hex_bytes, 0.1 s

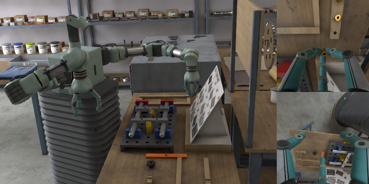R -280 597 1407, 0 100 0, 51 0 86, 103, tips 0 -60 147, 52 30 146, -51 29 147. L 276 768 1937, 0 100 1, 93 0 37, 12, tips 0 18 146, 10 -6 145, -11 -5 146. Base. Camera 867, -2 35 94, 100 7 0

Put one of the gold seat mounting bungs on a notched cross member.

8008008008008008004598008008008008008008008008007C66E47A8800800800FFF800800800800800800800800800800800800
